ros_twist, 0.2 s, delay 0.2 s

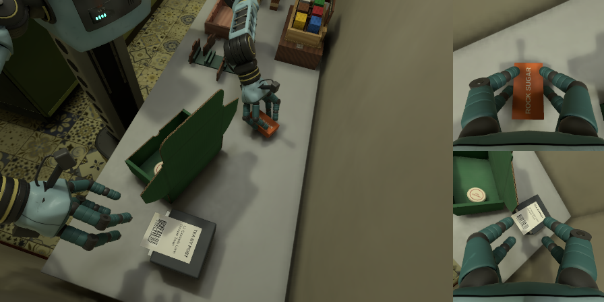R 556 -379 205, 47 48 -74, 88 -24 40, 45, tips 19 -31 131, 19 31 131, -19 31 131, -19 -30 131. L 613 90 46, 62 -7 -79, -11 -99 0, 29, tips 19 24 129, 19 -21 129, -19 -32 131, -19 31 131. Base. Camera 761 -371 653, -25 43 -87, 79 61 7

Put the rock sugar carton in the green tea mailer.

right_twist: {linear: {x: 0.000, y: 0.000, z: 0.000}, angular: {x: 0.00, y: 0.00, z: 0.00}}
right_gripper: {position: 0.045}
right_thumb: {thumb_x: 0.000, thumb_y: 0.000, thumb_z: 0.000}
right_index: {index_x: 0.000, index_y: 0.000, index_z: 0.000}
right_middle: {middle_x: 0.000, middle_y: 0.000, middle_z: 0.000}
right_ring: {ring_x: 0.000, ring_y: 0.000, ring_z: 0.000}
left_twist: {linear: {x: -0.125, y: 0.002, z: 0.101}, angular: {x: 0.00, y: 0.00, z: 0.00}}
left_gripper: {position: 0.028}
left_thumb: {thumb_x: 0.000, thumb_y: 0.000, thumb_z: 0.000}
left_index: {index_x: 0.000, index_y: 0.000, index_z: 0.000}
left_middle: {middle_x: 0.000, middle_y: 0.000, middle_z: 0.000}
left_ring: {ring_x: 0.000, ring_y: 0.000, ring_z: 0.000}
cmd_vel: {linear: {x: 0.000, y: 0.000}, angular: {z: 0.00}}
